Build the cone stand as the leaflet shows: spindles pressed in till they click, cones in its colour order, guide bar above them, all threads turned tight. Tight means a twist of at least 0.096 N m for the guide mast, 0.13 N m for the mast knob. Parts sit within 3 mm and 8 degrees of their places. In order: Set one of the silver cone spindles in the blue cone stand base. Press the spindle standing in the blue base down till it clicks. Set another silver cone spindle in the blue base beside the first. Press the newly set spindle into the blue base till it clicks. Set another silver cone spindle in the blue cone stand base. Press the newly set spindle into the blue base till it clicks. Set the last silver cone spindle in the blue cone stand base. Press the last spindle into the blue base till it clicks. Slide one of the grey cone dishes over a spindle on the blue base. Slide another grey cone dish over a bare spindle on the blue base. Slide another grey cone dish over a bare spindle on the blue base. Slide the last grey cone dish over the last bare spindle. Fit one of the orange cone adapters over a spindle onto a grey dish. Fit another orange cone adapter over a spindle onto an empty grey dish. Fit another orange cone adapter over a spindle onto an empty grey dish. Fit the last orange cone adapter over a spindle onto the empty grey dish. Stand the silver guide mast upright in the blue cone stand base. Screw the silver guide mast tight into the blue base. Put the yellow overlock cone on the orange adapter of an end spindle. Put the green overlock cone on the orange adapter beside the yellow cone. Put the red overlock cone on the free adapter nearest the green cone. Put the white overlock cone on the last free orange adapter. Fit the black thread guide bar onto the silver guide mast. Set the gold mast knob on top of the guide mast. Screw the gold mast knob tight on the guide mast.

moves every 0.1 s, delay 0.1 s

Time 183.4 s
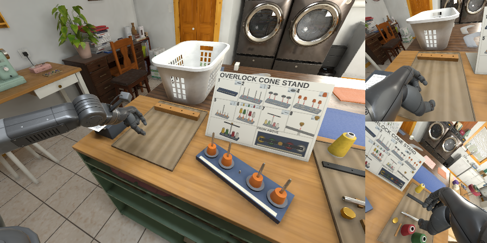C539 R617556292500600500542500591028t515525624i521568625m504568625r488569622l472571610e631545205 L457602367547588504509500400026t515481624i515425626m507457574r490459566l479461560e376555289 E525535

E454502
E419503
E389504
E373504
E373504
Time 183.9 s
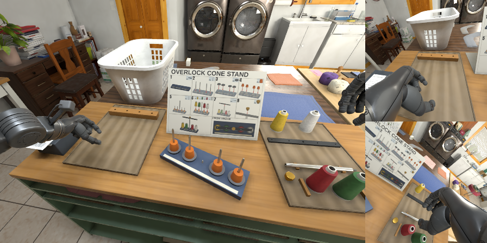C540 R581556334500600500503500600028t515525624i521568625m504568625r488569622l472571610e629545259 L405601338541588523548500412026t515481624i515425626m507457574r490459566l479461560e362555235 E502535

E391503
E423503
hold
hold
hold
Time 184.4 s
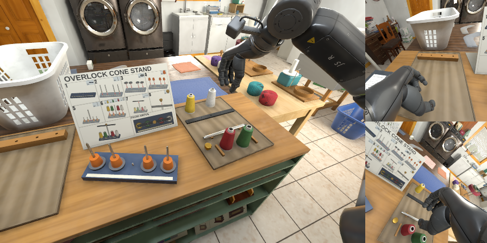C541 R533556357500600500464500593028t515525624i521568625m504568625r488569622l472571610e607545308 L369601293529588537578500438026t515481624i515425626m507457574r490459566l479461560e370555180 E479536

hold
hold
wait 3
R498500499499500502500
R494501497497501505500
R490502495495502508500
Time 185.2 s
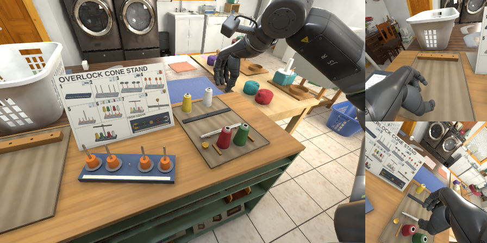C541 R531556357497600498463500593028t515525624i521568625m504568625r488569622l472571610e606545309 L369601292529588537579500438026t515481624i515425626m507457574r490459566l479461560e370555180 E478536

R486503493492503511500
R481503491489503515500e503501499
R477501489486504519500e503500498
R475499486483506522500e502502498
R473497484480508524500e503504498
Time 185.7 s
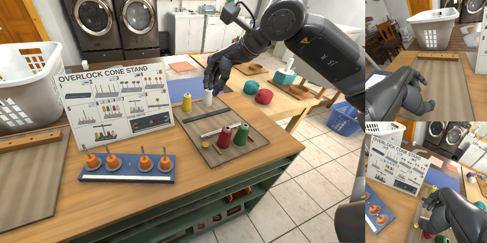C541 R519557351468592479468511594028t515525624i521568625m504568625r488569622l472571610e607546308 L369601292529588537579500438026t515481624i515425626m507457574r490459566l479461560e370555179 E478536

R471492484476510526500e503504498
R470487484471512528500e503503498
R471482486466514530500e503505498
R474476489462516531500e504505497
R477470494457517532500e504506497
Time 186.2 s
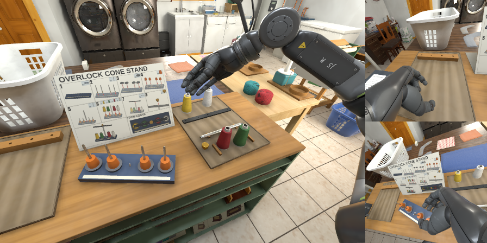C541 R502548342423544453475547585028t515525624i521568625m504568625r488569622l472571610e608548307 L369601292529588537579500438026t515481624i515425626m507457574r490459566l479461560e370555180 E478536

R482465501452518532500e505504496
R488464511447519532500e505505496
R496464521443519532500e503505497
R503467531438518532500e505507496
R511473540436518532500e503505497
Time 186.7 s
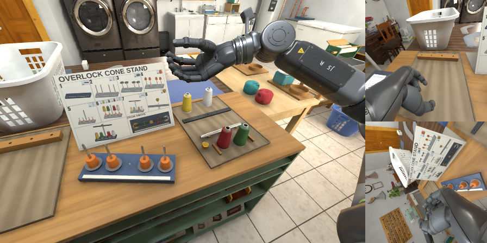C541 R496526351411457485455585526028t515525624i521568625m504568625r488569622l472571610e610550306 L368601292529588537579500438026t515481624i515425626m507457574r490459566l479461560e370555180 E478536

R517482549434518533500e503505497
R523491554435517533500e502504498
R528502557435516534500e502504498
R531513557438516534500e501504499
R533521555441517534500
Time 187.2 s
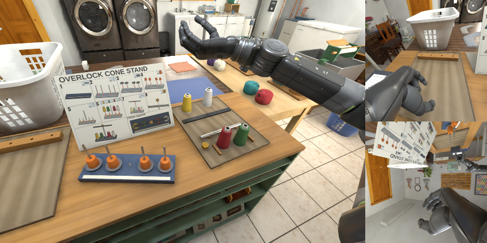C541 R510524383454450574412533467028t515525624i521568625m504568625r488569622l472571610e611553305 L368601292529588537579500438026t515481624i515425626m507457574r490459566l479461560e370555180 E478536

R533530549444517532500
R532536544448517530500
R529539537452518527500
R526542529456518524500e496502505
R523544521459518521500
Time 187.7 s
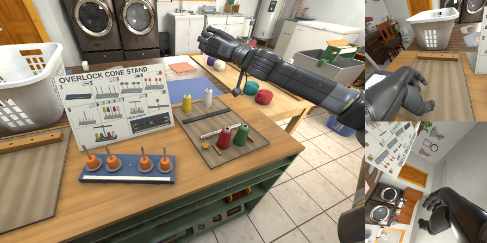C541 R527545405492522597407463501028t515525624i521568625m504568625r488569622l472571610e610553306 L368601292529588537579500438026t515481624i515425626m507457574r490459566l479461560e370555180 E478536

R521547513461517518500
R521546505462517515500
R522551497462517513500
R523551490464516512500
R525550484466516510500
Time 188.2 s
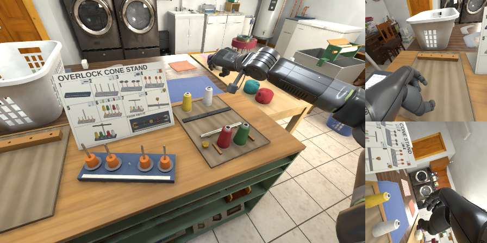C541 R539573405503579562428459556028t515525624i521568625m504568625r488569622l472571610e609553306 L369600291529588537579500438026t515481624i515425626m507457574r490459566l479461560e370554179 E478536

R526547480468516508500
R524541478472514507500
R522535477475513506500
R519528478478511504500
R515522480482509503500
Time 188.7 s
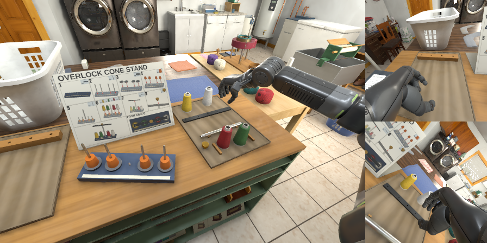C541 R551594392502599515450488585028t515525624i521568625m504568625r488569622l472571610e612555304 L369600291529588537579500438026t515481624i515425626m507457574r490459566l479461560e370554179 E478536

R512517484486507502500e504498495
R508511489490505502500
R504504494495502501500
R501502497498501500500
hold
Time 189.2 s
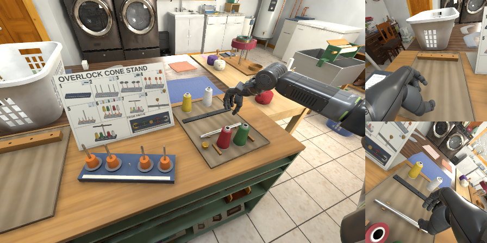C541 R555601387500600500457500590028t515525624i521568625m504568625r488569622l472571610e613555303 L369601292529588537579500438026t515481624i515425626m507457574r490459566l479461560e370555179 E478536

hold
hold
R500509500
R500520500
R500529500
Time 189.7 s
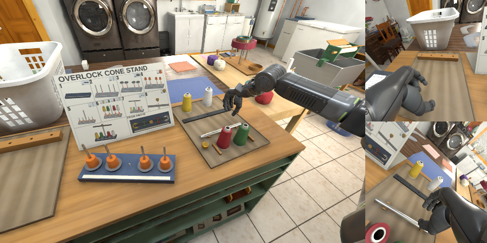C541 R554605387500600500457500590028t515525624i521568625m504568625r488569622l472571610e613556303 L369601292529588537579500438026t515481624i515425626m507457574r490459566l479461560e370555179 E478536

R500531500
R500528500
R501521500
R501511500
hold
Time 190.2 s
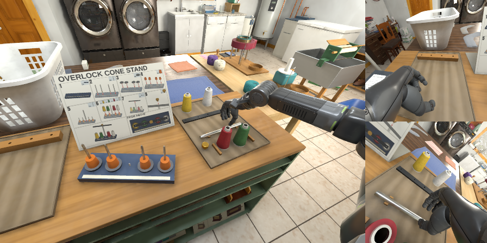C541 R555617387500600500457500590028t515525624i521568625m504568625r488569622l472571610e612559303 L369601292529588537579500438026t515481624i515425626m507457574r490459566l479461560e370555179 E478536

hold
R500499499
R500500499
R501508499
R501517499
R501521500
R501519500
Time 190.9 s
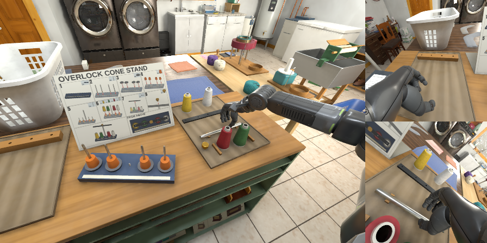C541 R555622387500600500457500590028t515525624i521568625m504568625r488569622l472571610e612560304 L369601292529588537579500438026t515481624i515425626m507457574r490459566l479461560e370555179 E478536

R500515500
R500511499
R500506499
hold
hold
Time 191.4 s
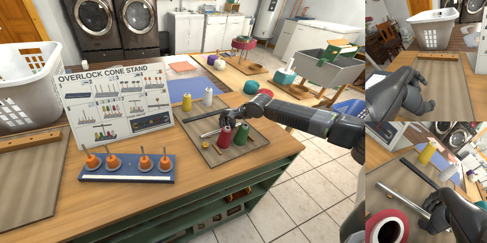C541 R555628387500600500457500590028t515525624i521568625m504568625r488569622l472571610e611562304 L369601292529588537579500438026t515481624i515425626m507457574r490459566l479461560e370555179 E478536

Rt500505500i500495500m500495500r500495500l500495500
hold
Rt500506500i500494500m500495500r500495500l500495500
Rt500506500i500494500m500495500r500495500l500494500
Rt500506500i500494500m500495500r500495500l500494500
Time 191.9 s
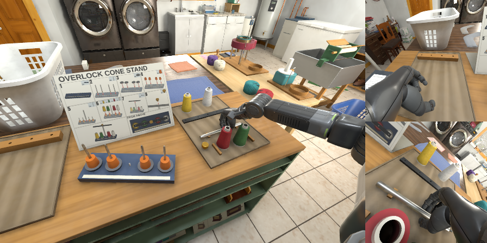C541 R555628387500600500457500590018t515529625i521562626m504563626r488562622l472564610e611562304 L369601292529588537579500438026t515481624i515425626m507457574r490459566l479461560e370555180 E478536

Rt500506499i500499499m500500499r500494500l500494500
Rt500507499r500497500l500494500
Rt500505498i500495499m500497499
Rt501513496i500490498m500494499r500496499
Rt502520493i499486496m500493498r501495498
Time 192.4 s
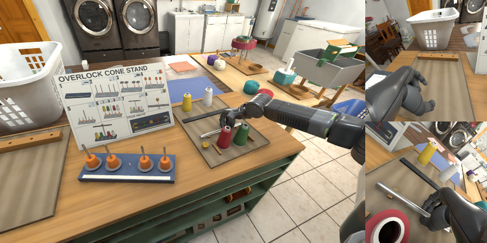C541 R555628387500600500456500590012t515533624i521560626m504561625r487560622l472556610e611562304 L369601292529588537579500438026t515481624i515425626m507457574r490459566l479461560e370555179 E478536

R500494499500500499500t503522492m500493497r501495498
R500482499
R496468498501498497500e501489500
R489459495504494493500m501494498e500486501
R482457492506491490500
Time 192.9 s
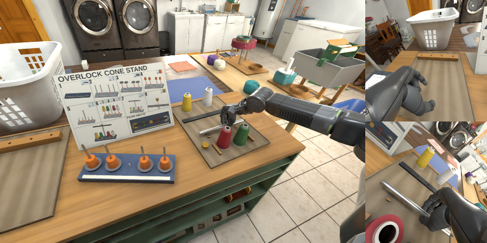C541 R553618386505600503453500588011t516534624i521560626m504559625r488557621l472556610e611558304 L368601292529588537579500438026t515481624i515425626m507457574r490459566l479461560e370555179 E478536

R478459490506490488500
R476463490507489487500t500521492i500486495r500499499
R476465490508489487500
R478469490508489488500
R479470490508489488500
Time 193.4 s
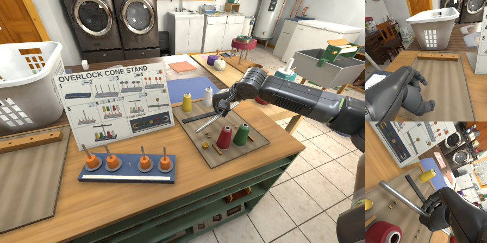C541 R542599382525595519437501578011t516534624i522560626m504559625r488558621l472556610e608554307 L369601292529588537579500438026t515481624i515425626m507457574r490459566l479461560e370555179 E478536

R479471490509489488500
R479472490510489489500
R480473490510488489500
R481473489510489490500e492489506
R480473489510489490500e492488506
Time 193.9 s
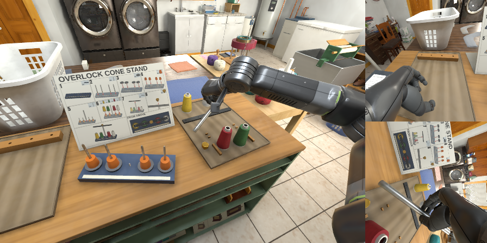C541 R532584377537583541423503564011t516534624i522560626m504559625r488558621l472556610e604550311 L369601292529588537579500438026t515481624i515425626m507457574r490459566l479461560e370555179 E478536

R480474490511489491500e491489506
R479474489511488491500
R479473489512488491500
R478472489512489492500
R478472488512489493500
